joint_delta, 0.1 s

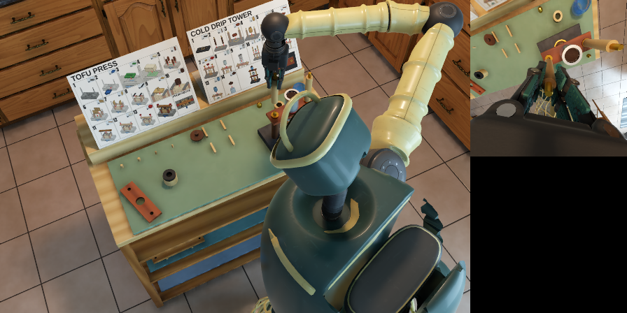R joints 132 74 54 125 102 88 -77, 563 -388 359, -1 1 -100, -83 -55 0, 20. Torso joints 732. Base. Camera -193 465 1627, 42 -36 -83, -71 -70 -6

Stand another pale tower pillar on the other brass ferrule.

R500505498501496502497490 B500500500
